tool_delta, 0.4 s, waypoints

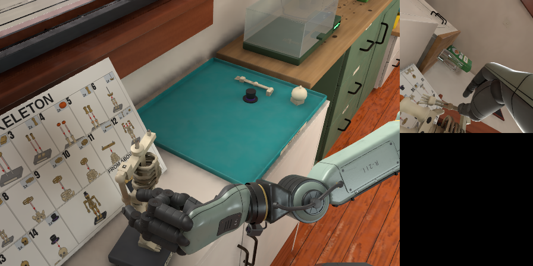R -94 483 420, -92 -8 39, -38 -11 -92, 8, tips 20 37 149, 21 75 151, 8 53 86, -13 49 79. Camera 694, 0 63 78, 100 0 0

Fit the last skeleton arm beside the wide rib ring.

R477506490501495507504t500497500i500503500m500500503r500500500
